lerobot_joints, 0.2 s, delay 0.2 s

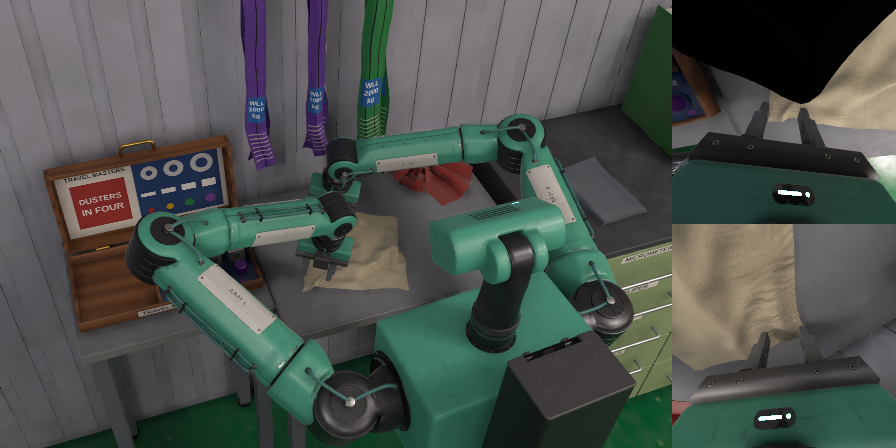R joints 105 13 -106 84 -85 72 -80, 660 24 30, 22 5 -97, 48 86 16, 43. L joints 115 32 -112 121 93 -76 55, 500 115 33, 19 8 -98, -49 -85 -17, 43. Torso joints 461. Base. Camera -528 554 1282, 65 -30 -70, -40 -92 3
{"right_j1.pos": 104.8, "right_j2.pos": 12.6, "right_j3.pos": -105.6, "right_j4.pos": 83.7, "right_j5.pos": -85.4, "right_j6.pos": 72.1, "right_j7.pos": -79.7, "right_grip.pos": 39, "left_j1.pos": 115.2, "left_j2.pos": 32.1, "left_j3.pos": -112.0, "left_j4.pos": 120.7, "left_j5.pos": 92.7, "left_j6.pos": -76.3, "left_j7.pos": 54.9, "left_grip.pos": 39, "t1.pos": 461.2, "forward.pos": 0.0, "left.pos": 0.0, "turn_left.pos": 0.0}

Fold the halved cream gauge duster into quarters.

{"right_j1.pos": 106.7, "right_j2.pos": 14.2, "right_j3.pos": -103.8, "right_j4.pos": 83.2, "right_j5.pos": -80.5, "right_j6.pos": 77.6, "right_j7.pos": -83.0, "right_grip.pos": 39, "left_j1.pos": 116.5, "left_j2.pos": 31.6, "left_j3.pos": -108.0, "left_j4.pos": 119.2, "left_j5.pos": 99.8, "left_j6.pos": -78.2, "left_j7.pos": 53.2, "left_grip.pos": 39, "t1.pos": 461.2, "forward.pos": 0.0, "left.pos": 0.2, "turn_left.pos": 0.0}
